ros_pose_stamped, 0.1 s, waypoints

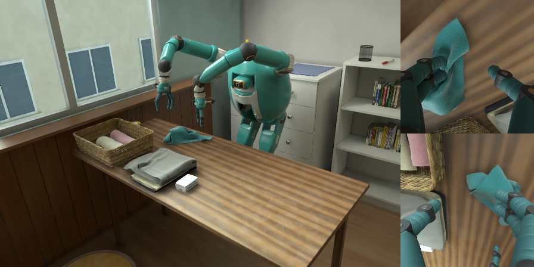R 621 -202 967, 17 1 -99, -98 -8 -17, 77, tips 0 -47 145, 12 46 147, -12 46 147. L 508 -29 881, 4 2 -100, 64 77 4, 60, tips 0 39 145, 12 -38 146, -12 -38 147. Base. Camera 1740 1143 1557, -66 -64 -40, -67 74 -6
right_pose: {position: {x: 0.6210, y: -0.2023, z: 0.9670}, orientation: {x: -0.733, y: 0.675, z: -0.059, w: 0.060}}
right_gripper: {position: 0.0766}
right_thumb: {thumb_x: 0.0000, thumb_y: -0.0475, thumb_z: 0.1454}
right_index: {index_x: 0.0115, index_y: 0.0461, index_z: 0.1466}
right_middle: {middle_x: -0.0115, middle_y: 0.0464, middle_z: 0.1465}
left_pose: {position: {x: 0.5076, y: -0.0287, z: 0.8815}, orientation: {x: 0.340, y: 0.940, z: 0.017, w: 0.016}}
left_gripper: {position: 0.0598}
left_thumb: {thumb_x: 0.0000, thumb_y: 0.0390, thumb_z: 0.1453}
left_index: {index_x: 0.0115, index_y: -0.0377, index_z: 0.1464}
left_middle: {middle_x: -0.0115, middle_y: -0.0382, middle_z: 0.1468}
base: {forward: 0.0000, left: 0.0000, turn_left: 0.000}

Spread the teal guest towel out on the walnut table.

right_pose: {position: {x: 0.6213, y: -0.2027, z: 0.9671}, orientation: {x: -0.733, y: 0.675, z: -0.061, w: 0.059}}
right_gripper: {position: 0.0777}
right_thumb: {thumb_x: 0.0000, thumb_y: -0.0475, thumb_z: 0.1453}
right_index: {index_x: 0.0115, index_y: 0.0474, index_z: 0.1467}
right_middle: {middle_x: -0.0115, middle_y: 0.0465, middle_z: 0.1464}
left_pose: {position: {x: 0.4687, y: -0.0275, z: 0.8449}, orientation: {x: 0.226, y: 0.974, z: -0.001, w: 0.002}}
left_gripper: {position: 0.0594}
left_thumb: {thumb_x: 0.0000, thumb_y: 0.0381, thumb_z: 0.1453}
left_index: {index_x: 0.0115, index_y: -0.0372, index_z: 0.1463}
left_middle: {middle_x: -0.0115, middle_y: -0.0379, middle_z: 0.1468}
base: {forward: 0.0000, left: 0.0001, turn_left: -0.001}
